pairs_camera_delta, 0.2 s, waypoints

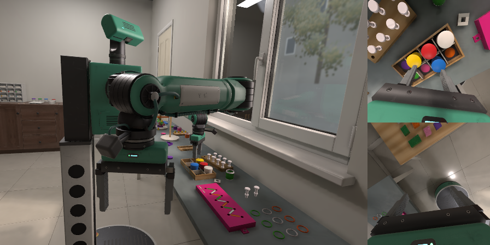R -91 156 389, -5 98 18, -100 -5 -1, 110. L 76 182 1171, -5 98 19, -43 15 -89, 62. Base. Camera 494, 6 -98 -19

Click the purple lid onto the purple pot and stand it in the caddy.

R: position x=+0 y=+0 z=+0 | L: position x=-42 y=-10 z=+42 rotation rx=+0.1 ry=-0.1 rz=+0.4 | base forward=+0 left=+0 turn_left=+0.0
